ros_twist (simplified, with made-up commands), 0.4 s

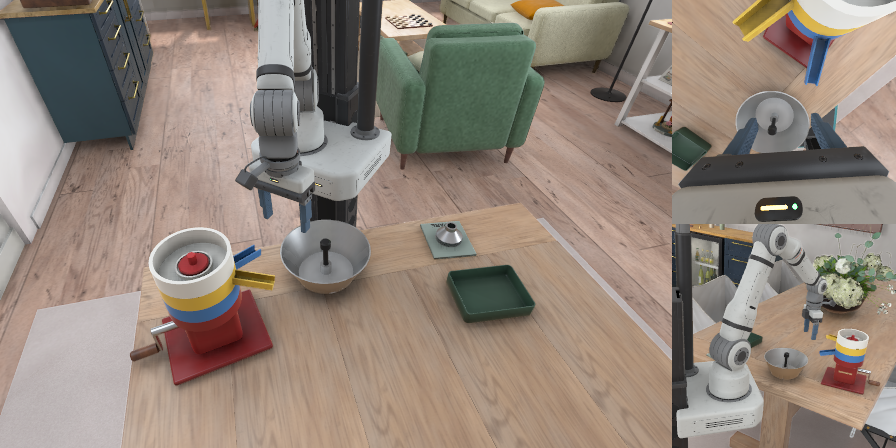R 467 225 226, 0 0 -100, 0 -100 0, 76. Base. Camera 972 600 756, -67 -35 -66, -47 88 0

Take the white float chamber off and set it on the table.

twist: {linear: {x: 0.180, y: -0.082, z: 0.104}, angular: {x: 0.00, y: 0.00, z: 0.00}}
gripper: {position: 0.076}
cmd_vel: {linear: {x: 0.000, y: 0.000}, angular: {z: 0.000}}
